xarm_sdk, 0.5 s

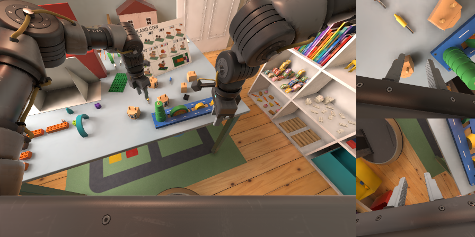R 400 -134 233, 0 0 -100, 100 0 0, 36. L 627 185 121, 0 1 -100, -63 -78 -1, 43. Base. Head 0 55. Camera 122 1 623, 57 0 -82, 0 -100 0
right.set_servo_cartesian([399.7, -134.4, 232.6, -180.0, 0.1, 90.2])
right.set_gripper_position(277)
left.set_servo_cartesian([627.1, 184.7, 121.1, -179.7, 0.2, -39.1])
left.set_gripper_position(334)
base.move(0.0, 0.0, 0.0)
head.move(0.0, 55.0)

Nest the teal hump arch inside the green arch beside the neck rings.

right.set_servo_cartesian([399.7, -135.0, 232.5, -180.0, 0.1, 90.2])
left.set_servo_cartesian([577.5, 315.9, 124.0, -179.7, 0.3, -15.1])
head.move(-0.1, 55.0)
